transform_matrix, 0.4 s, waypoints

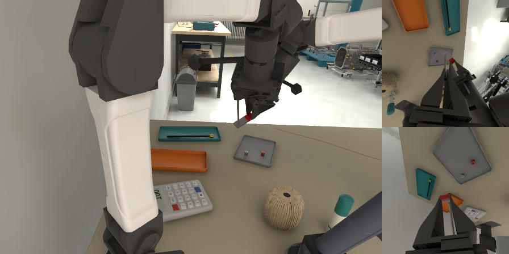R 406 -40 132, 20 41 -89, -85 -38 -37, 19. L 332 42 218, 47 -27 -84, 72 -43 54, 5. Camera -204 250 425, 87 -16 -47, -16 -99 3
right matrix: 0.489 -0.849 0.199 0.406 -0.828 -0.381 0.410 -0.040 -0.273 -0.365 -0.890 0.132; gripper: 0.019
left matrix: 0.510 0.718 0.473 0.332 0.860 -0.434 -0.268 0.042 0.013 0.544 -0.839 0.218; gripper: 0.005

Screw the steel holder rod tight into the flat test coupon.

right matrix: 0.490 -0.849 0.199 0.406 -0.828 -0.382 0.410 -0.040 -0.272 -0.366 -0.890 0.132; gripper: 0.009
left matrix: 0.866 0.136 0.482 0.332 0.296 -0.915 -0.275 0.041 0.404 0.380 -0.832 0.218; gripper: 0.000
